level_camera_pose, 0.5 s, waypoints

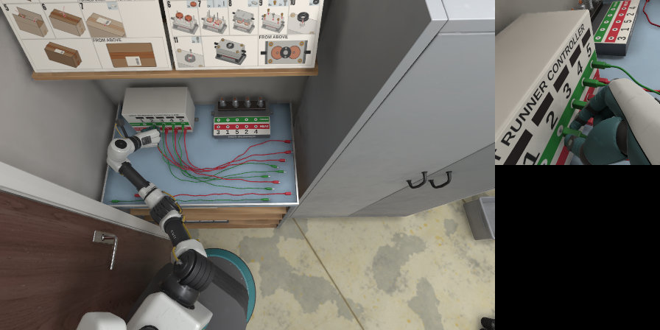R -448 1100 587, -16 67 72, 99 10 12, 0, tips 16 38 124, 16 57 126, 7 45 62, -10 43 56, -22 42 51. Base. Camera 2094, -1 94 34, 100 1 0
R388775397484567572599510512000t500500500i500500500m500500500r500500500l500500500 B500500500

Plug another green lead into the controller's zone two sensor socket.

R388775399484567572599511512000t505531484i507467482
